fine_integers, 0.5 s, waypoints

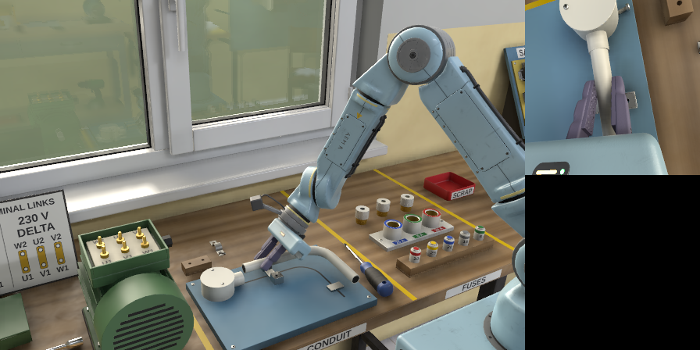R 451 345 55, 2 71 -70, 100 -3 0, 18. Base. Camera -311 760 651, 80 -43 -42, -47 -88 1
45084,34481,5496,-17894,-17307,-7470,1810,0,0,0

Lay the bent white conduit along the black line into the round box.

44772,34979,5016,-17761,-17466,-7396,0,0,-1,0
